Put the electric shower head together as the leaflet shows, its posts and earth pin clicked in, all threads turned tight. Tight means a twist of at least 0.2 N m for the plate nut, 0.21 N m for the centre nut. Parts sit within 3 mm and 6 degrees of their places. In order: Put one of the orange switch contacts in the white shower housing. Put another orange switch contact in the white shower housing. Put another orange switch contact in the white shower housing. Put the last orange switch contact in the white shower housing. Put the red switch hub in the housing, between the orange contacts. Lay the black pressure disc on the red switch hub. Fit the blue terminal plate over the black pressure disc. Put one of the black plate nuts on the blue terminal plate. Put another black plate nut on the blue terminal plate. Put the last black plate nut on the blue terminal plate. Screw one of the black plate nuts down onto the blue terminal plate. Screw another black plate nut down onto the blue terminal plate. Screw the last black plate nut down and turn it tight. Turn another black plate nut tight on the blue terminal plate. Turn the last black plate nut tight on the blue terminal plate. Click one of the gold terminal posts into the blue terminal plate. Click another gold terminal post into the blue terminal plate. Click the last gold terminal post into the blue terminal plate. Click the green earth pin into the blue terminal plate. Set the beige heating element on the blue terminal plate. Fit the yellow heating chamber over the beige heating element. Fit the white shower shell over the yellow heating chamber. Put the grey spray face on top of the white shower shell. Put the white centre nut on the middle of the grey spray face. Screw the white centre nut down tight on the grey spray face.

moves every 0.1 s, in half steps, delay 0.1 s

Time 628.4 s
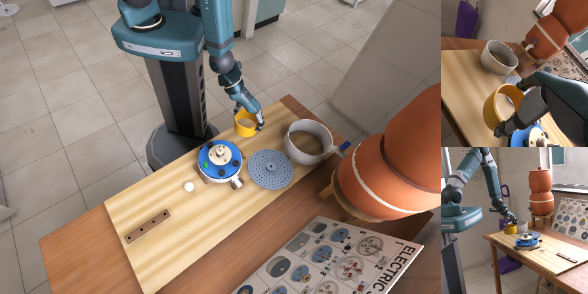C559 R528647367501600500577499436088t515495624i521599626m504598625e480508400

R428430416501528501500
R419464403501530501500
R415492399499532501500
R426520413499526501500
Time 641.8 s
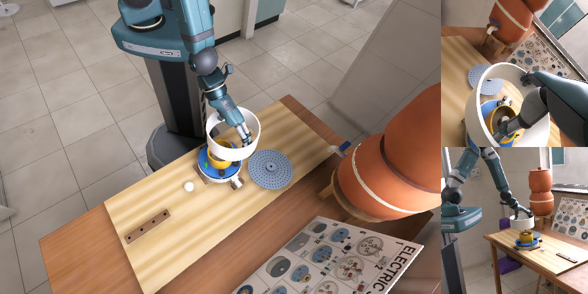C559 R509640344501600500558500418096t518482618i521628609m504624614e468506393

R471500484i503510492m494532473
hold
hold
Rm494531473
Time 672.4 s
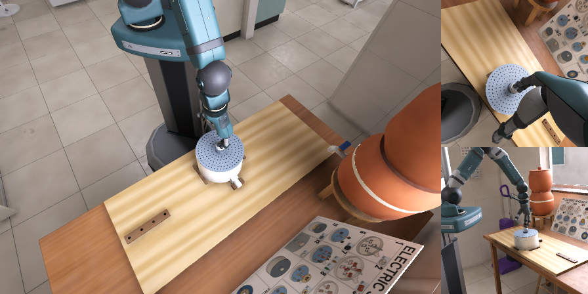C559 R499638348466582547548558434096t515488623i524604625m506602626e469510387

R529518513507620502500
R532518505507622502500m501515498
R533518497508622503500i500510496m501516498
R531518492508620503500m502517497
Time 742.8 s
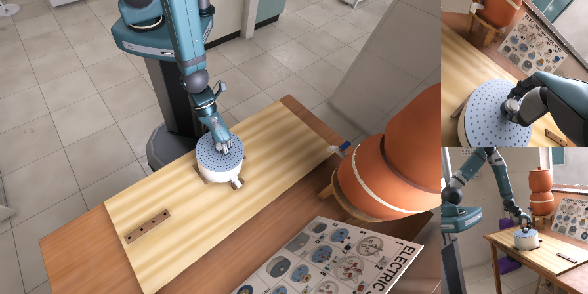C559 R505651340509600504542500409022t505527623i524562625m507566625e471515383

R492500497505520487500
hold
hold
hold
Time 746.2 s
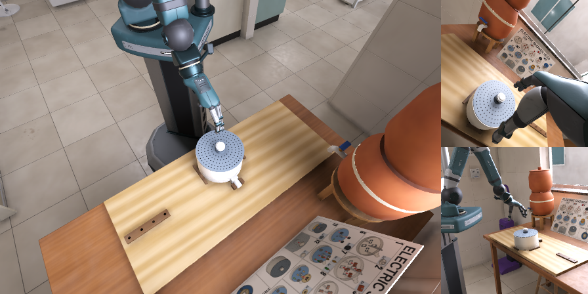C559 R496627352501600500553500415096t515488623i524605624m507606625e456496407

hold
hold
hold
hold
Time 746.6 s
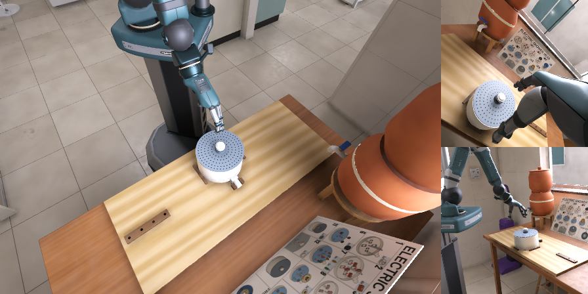C559 R496627352501600500553500415096t515488623i524605624m507606625e456496407

done
